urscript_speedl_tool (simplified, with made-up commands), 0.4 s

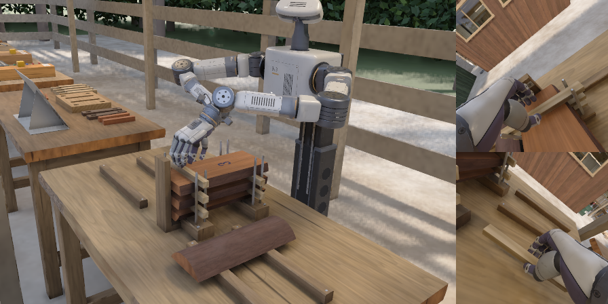R -105 627 1559, -2 100 -8, -83 -6 -56, 15, tips 16 32 124, 21 63 125, 4 61 125, -12 61 121, -27 60 109. L -119 478 1179, -12 99 0, 82 10 56, 27, tips 15 -26 124, 21 -68 126, 4 -67 125, -13 -69 122, -28 -70 110. Base. Camera 688, 1 35 94, 100 -3 0

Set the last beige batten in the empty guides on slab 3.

right: speedl(in_tool([0.100, 0.014, -0.222, 0.00, 0.01, -0.07]), a=5)
right: rq_move(255)
right: set_thumb([0.000, 0.000, 0.000])
right: set_index([0.000, 0.000, 0.000])
right: set_middle([0.000, 0.000, 0.000])
right: set_ring([0.000, 0.000, 0.000])
right: set_little([0.000, 0.000, 0.000])
left: speedl(in_tool([-0.115, 0.077, -0.054, -0.16, 0.31, -0.58]), a=5)
left: rq_move(97)
left: set_thumb([0.000, 0.043, 0.000])
left: set_index([0.000, -0.040, 0.000])
left: set_middle([0.000, -0.040, 0.000])
left: set_ring([0.000, -0.041, 0.001])
left: set_little([0.000, -0.040, 0.000])
set_base([0.000, 0.000, 0.000])
